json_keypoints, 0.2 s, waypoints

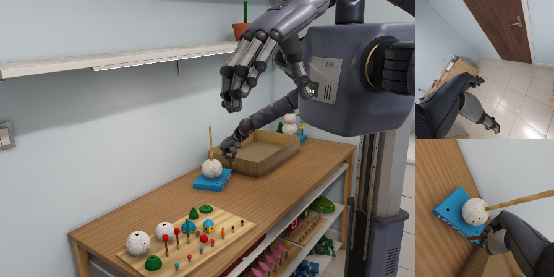R 120 -674 889, -26 -29 -92, 76 -65 0, 0, tips 15 37 124, 16 57 125, 7 45 63, -10 43 56, -22 42 51. L 470 352 1398, 0 0 -100, -100 0 0, 96, tips 15 12 123, 21 -106 124, 4 -106 125, -13 -107 122, -28 -104 102. Camera 694 764 1489, -29 -91 -30, -95 32 -5
{"right": {"points": [150.9, -638.2, 999.6, 112.3, -667.0, 889.3, 127.4, -680.1, 889.2], "thumb": [15.0, 37.1, 124.0], "index": [16.4, 56.6, 124.9], "middle": [6.7, 45.1, 62.9], "ring": [-9.9, 42.8, 55.9], "little": [-21.9, 41.7, 50.9]}, "left": {"points": [469.9, 351.7, 1518.3, 411.9, 351.5, 1398.3, 527.9, 351.5, 1398.4], "thumb": [15.1, 12.0, 123.1], "index": [21.1, -105.7, 124.2], "middle": [4.0, -106.2, 125.3], "ring": [-12.5, -106.9, 121.5], "little": [-28.1, -104.4, 102.2]}}

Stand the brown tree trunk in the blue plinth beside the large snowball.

{"right": {"points": [155.2, -718.5, 984.4, 117.7, -748.6, 874.0, 133.2, -761.2, 874.0], "thumb": [16.1, 48.0, 120.1], "index": [17.1, 46.8, 121.9], "ring": [-10.0, 43.1, 55.7], "little": [-21.2, 40.8, 51.4]}, "left": {"points": [471.1, 351.2, 1518.6, 413.1, 351.1, 1398.6, 529.1, 351.2, 1398.6]}}
